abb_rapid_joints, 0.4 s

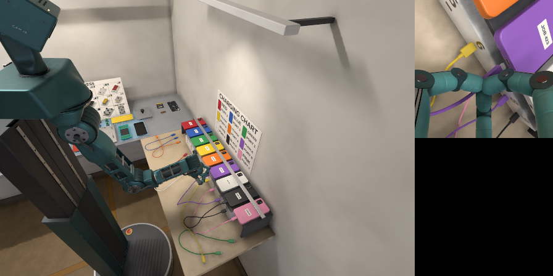R joints -13 11 98 35 -103 51, 489 169 111, 48 19 -85, 72 -64 27, 0, tips 0 -9 137, 5 3 134, -9 5 137. Torso joints 822. Base. Camera 445 -524 1016, 5 74 -67, 100 -4 3
MoveAbsJ [-12.8,10.9,97.5,35.4,-103.4,50.8], vmax, fine, tool0;
g_MoveTo 0.4;
Set_thumb [0.0,-9.3,136.8];
Set_index [5.4,3.1,134.4];
Set_middle [-8.7,5.0,137.0];
Set_torso [821.7];
Set_base [0.0,0.0,0.0];

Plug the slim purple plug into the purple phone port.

MoveAbsJ [-13.1,12.7,94.9,35.1,-102.9,50.5], vmax, fine, tool0;
g_MoveTo 0.0;
Set_thumb [0.0,2.5,128.5];
Set_index [-5.6,-2.9,124.9];
Set_middle [6.3,-4.0,123.9];
Set_base [-0.1,0.0,0.0];
